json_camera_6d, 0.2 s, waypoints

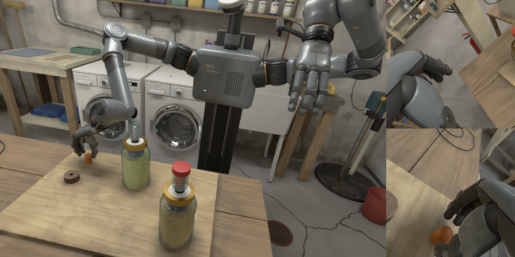R -402 92 839, -10 88 47, -96 -21 20, 38, tips 17 18 124, 26 72 125, 6 73 125, -13 40 66. L 244 -71 531, -10 88 46, 28 -42 86, 96, tips 17 13 122, 29 -106 123, 6 -107 125, -18 -107 121. Base. Camera 563, 9 -88 -46
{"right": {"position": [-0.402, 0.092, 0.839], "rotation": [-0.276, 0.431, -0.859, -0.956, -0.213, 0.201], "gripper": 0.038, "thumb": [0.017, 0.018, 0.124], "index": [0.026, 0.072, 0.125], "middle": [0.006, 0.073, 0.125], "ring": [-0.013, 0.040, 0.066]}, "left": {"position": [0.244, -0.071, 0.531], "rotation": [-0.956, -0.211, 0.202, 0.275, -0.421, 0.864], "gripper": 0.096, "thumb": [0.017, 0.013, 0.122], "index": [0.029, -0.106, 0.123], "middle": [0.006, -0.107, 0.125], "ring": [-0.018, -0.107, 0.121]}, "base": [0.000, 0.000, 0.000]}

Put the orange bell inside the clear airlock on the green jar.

{"right": {"position": [-0.403, 0.098, 0.841], "rotation": [-0.275, 0.429, -0.860, -0.957, -0.211, 0.201], "gripper": 0.019, "thumb": [0.017, 0.028, 0.124], "index": [0.025, 0.062, 0.125], "middle": [0.006, 0.061, 0.124], "ring": [-0.013, 0.040, 0.066]}, "left": {"position": [0.245, -0.071, 0.531], "rotation": [-0.957, -0.210, 0.202, 0.275, -0.421, 0.865], "gripper": 0.096, "thumb": [0.017, 0.013, 0.122], "index": [0.029, -0.106, 0.123], "middle": [0.006, -0.107, 0.125], "ring": [-0.018, -0.107, 0.121]}, "base": [0.000, 0.000, 0.000]}
